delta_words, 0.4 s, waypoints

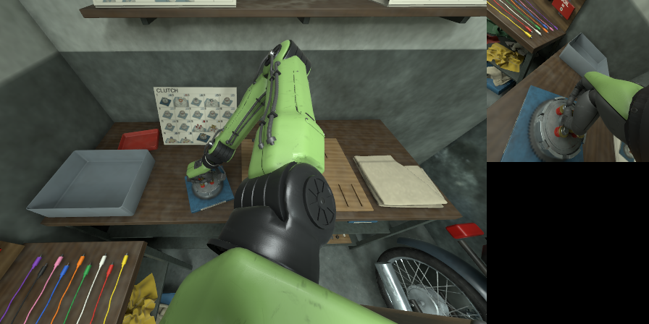R -175 583 348, -1 100 8, -100 -1 -5, 0, tips 17 35 106, 19 55 108, 7 43 66, -10 40 59. Base. Head -66 52. Camera 679, 0 79 61, 100 0 0

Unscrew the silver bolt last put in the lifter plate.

R right 0 tipaway 0 open 5t500496500i499504500m500500502r500500501 B500500500
